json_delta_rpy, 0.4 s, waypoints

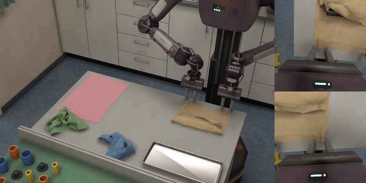R 287 -91 869, 22 0 -98, 0 -100 0, 30. L 287 101 867, 22 0 -97, 2 -100 0, 31. Base. Camera 1717 272 2069, -71 -33 -62, -41 91 -1

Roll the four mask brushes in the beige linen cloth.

{"right": {"position": {"x": 0.0, "y": 0.0, "z": -14.0}, "rotation": {"roll": 0.0, "pitch": 8.0, "yaw": -0.4}}, "left": {"position": {"x": 6.3, "y": 0.7, "z": -10.0}, "rotation": {"roll": -0.6, "pitch": 8.0, "yaw": 2.7}}, "base": {"forward": -0.5, "left": 0.0, "turn_left": 0.0}}
